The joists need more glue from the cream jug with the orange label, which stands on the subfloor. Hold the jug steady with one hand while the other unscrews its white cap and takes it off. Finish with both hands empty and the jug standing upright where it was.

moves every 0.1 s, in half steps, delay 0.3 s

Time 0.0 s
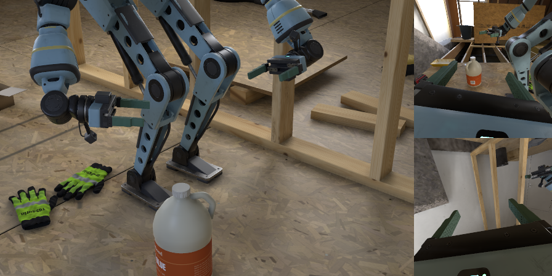C527 R460653582600507497503507600110e402589632 L539660659431506428430521568110e540595727

hold
L499498492
L497494480
L497486458
L494480434
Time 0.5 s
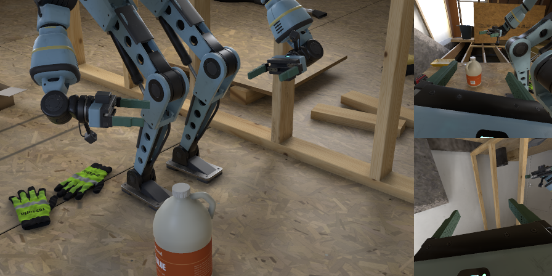C527 R460653582600507496503507600110e402589632 L538660658431506428430521568110e540595727

L491474414
L490470403
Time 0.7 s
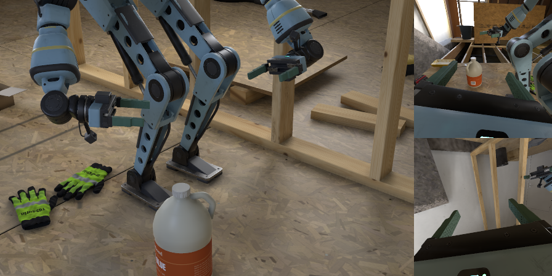C527 R460653582600507496503507600110e402589632 L538659654431506428430521568110e540595726

L490470403
L491472408
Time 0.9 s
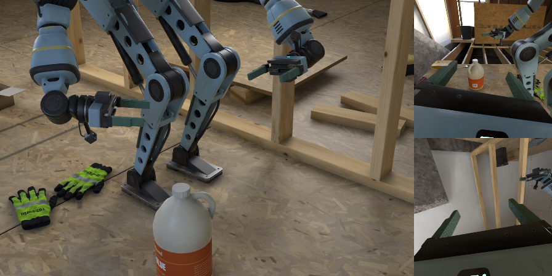C527 R460653582600507496503507600110e402589632 L537656645431506428430521569110e539595722

L492478430
L494486454
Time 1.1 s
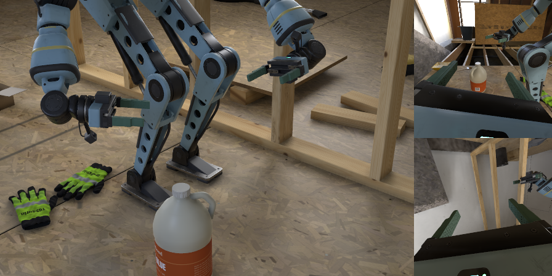C527 R460653582600507496503507600110e402589632 L536653634431506428430521569110e539595716

L499494477
L500496490
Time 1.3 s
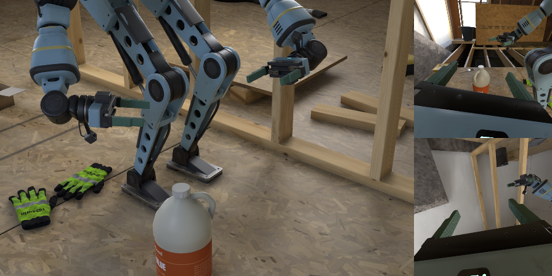C527 R460653582600507496503507600110e402589632 L535650626431506428430521569110e539594711

hold
hold
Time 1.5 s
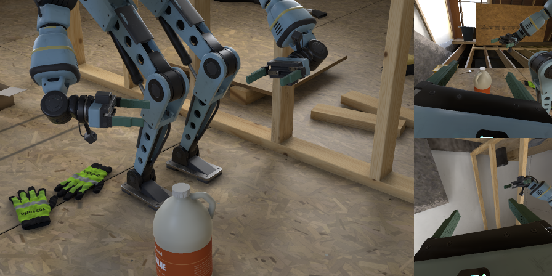C527 R460653582600507496503507600110e402589632 L535649623431506428430521569110e539594709

hold
L502502501
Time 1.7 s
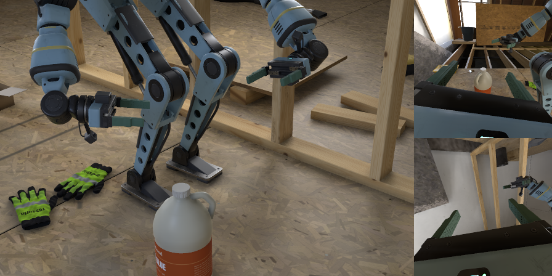C527 R460653582600507496503507600110e402589632 L535649623431506428430521569110e539594709

L502504501
Re496504505 L500506500e499508502
R500498500 L499510502e495514504
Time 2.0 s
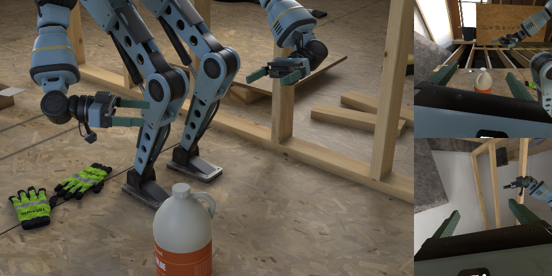C527 R460653582600507496503507600110e402589632 L535649623431506428430521569110e539594709

R500498500e490508510 L499514502e494516501
Re490508510 L500516500e496516499
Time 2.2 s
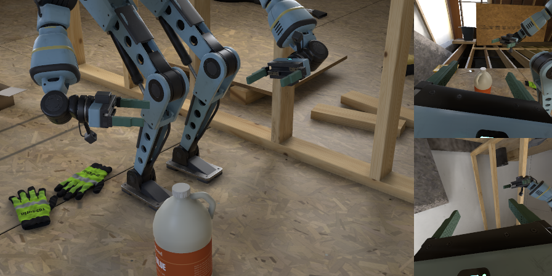C527 R460653582600507497503507600110e401589633 L535650623431506428430521568110e539594708

Re489510512 L500520500e498520499
Re488512513 L500522500e497524500
